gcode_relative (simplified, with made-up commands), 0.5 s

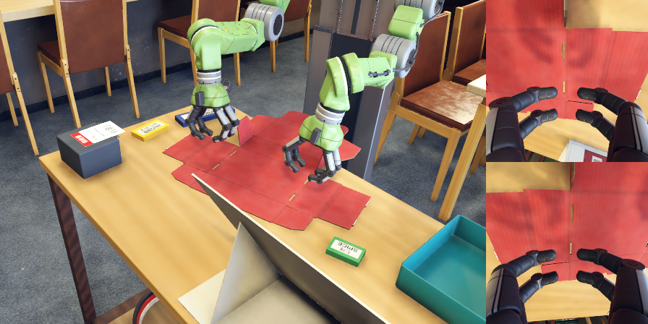R 517 -134 68, 13 17 -98, -2 99 17, 27, tips 18 -22 131, 18 21 131, -18 21 131, -18 -21 130. L 519 129 68, 13 -17 -98, 3 99 -16, 26, tips 18 21 130, 18 -21 130, -18 -21 130, -18 21 131. Base. Camera 1336 441 672, -72 -42 -56, -53 85 4

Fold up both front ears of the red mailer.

T1 G91 G1 X81.0 Y-43.6 Z-35.9 A-1.4 B-0.7 C-0.3 S27.1
T2 G91 G1 X82.0 Y42.3 Z-34.6 A1.3 B-0.9 C-0.2 S26.6
